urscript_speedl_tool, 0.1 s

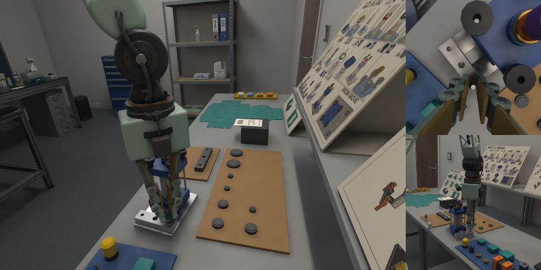R -105 374 414, 0 100 0, 92 0 40, 15. Camera 1248, -2 42 91, 100 5 0

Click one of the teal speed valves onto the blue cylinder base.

speedl(in_tool([0.006, 0.001, 0.063, 0.00, 0.00, 0.00]), a=5)
rq_move(243)
